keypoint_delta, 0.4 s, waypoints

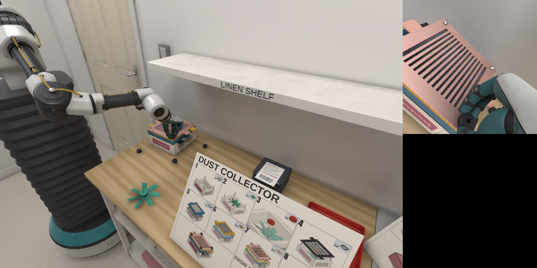R -147 532 796, 0 100 -1, 45 1 89, 16, tips 16 32 124, 24 63 125, 6 64 124, -10 41 57, -22 41 51. Base. Camera 647, -1 55 83, 100 1 0

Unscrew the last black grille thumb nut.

R503499498517500512482499491t500506498i499496499m500497499r500501499l500500499 B500500500
